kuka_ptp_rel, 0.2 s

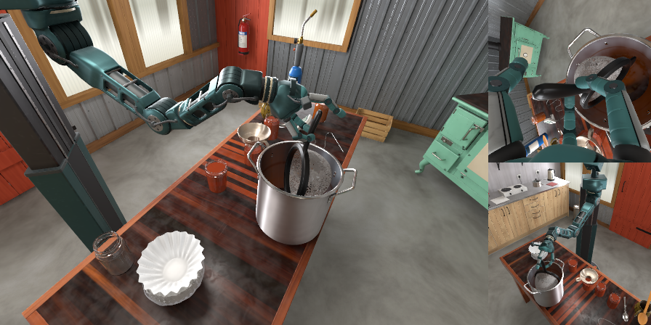R joints 36 54 75 27 -48 160, 705 -372 367, 67 -20 -72, -69 21 -70, 62, tips 0 -78 152, 17 10 149, -17 10 149. Torso joints 782. Camera 400 -832 708, 19 73 -66, 97 -24 1

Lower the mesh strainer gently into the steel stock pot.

PTP_REL {A1 0.03, A2 -3.70, A3 -2.22, A4 2.88, A5 5.19, A6 -4.02}
GRIP(47.0)
